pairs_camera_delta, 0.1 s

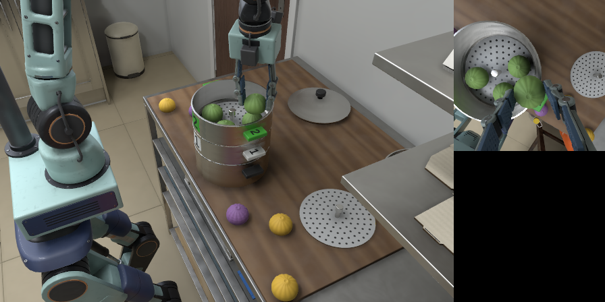R 67 -123 896, 6 65 76, 95 20 -25, 53. Base. Camera 789, -1 -75 -67

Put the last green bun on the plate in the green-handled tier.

position x=-14 y=-24 z=+43 rotation rx=+0.3 ry=-0.2 rz=+0.1 grip=-1 | base forward=+0 left=+0 turn_left=+0.0
